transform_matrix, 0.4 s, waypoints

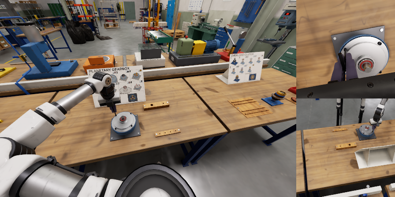R 617 288 133, 0 -1 -100, 39 -92 1, 5. Base. Camera 252 13 607, 72 12 -68, 16 -99 0
matrix: 0.919 0.395 0.000 0.617 0.395 -0.919 -0.008 0.288 -0.003 0.008 -1.000 0.133; gripper: 0.005
base: 0.000 0.000 0.000

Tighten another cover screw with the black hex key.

matrix: 0.833 -0.553 0.001 0.617 -0.553 -0.833 -0.014 0.288 0.009 0.011 -1.000 0.132; gripper: 0.000
